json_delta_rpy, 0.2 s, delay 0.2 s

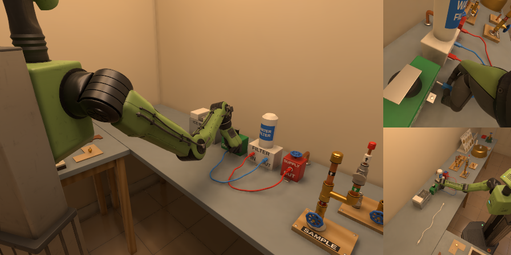R 576 -443 39, 35 15 -92, -50 -80 -32, 3, tips 18 34 106, 18 58 108, 7 46 62, -10 43 55. Base. Camera -377 -497 567, 89 24 -40, 26 -97 0

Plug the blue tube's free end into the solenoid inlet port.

{"arm": {"position": {"x": 1.8, "y": -0.9, "z": 0.2}, "rotation": {"roll": 1.0, "pitch": 0.6, "yaw": -3.0}, "grip": 0.00}}
